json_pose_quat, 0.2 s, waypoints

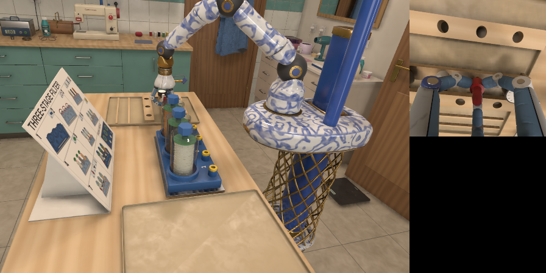R 512 -246 43, 0 0 -100, 43 90 0, 19, tips 0 -19 131, 15 8 132, -14 8 131. Base. Camera 694 920 552, -28 -83 -49, -96 27 9
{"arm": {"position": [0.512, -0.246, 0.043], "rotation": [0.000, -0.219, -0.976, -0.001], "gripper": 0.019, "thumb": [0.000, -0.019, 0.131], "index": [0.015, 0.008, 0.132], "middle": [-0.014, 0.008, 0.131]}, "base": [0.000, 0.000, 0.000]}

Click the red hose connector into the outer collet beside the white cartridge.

{"arm": {"position": [0.497, -0.218, 0.095], "rotation": [0.000, -0.220, -0.976, 0.000], "gripper": 0.004, "thumb": [0.000, -0.011, 0.127], "index": [0.003, 0.001, 0.124], "middle": [-0.003, 0.002, 0.124]}, "base": [0.000, -0.001, 0.000]}
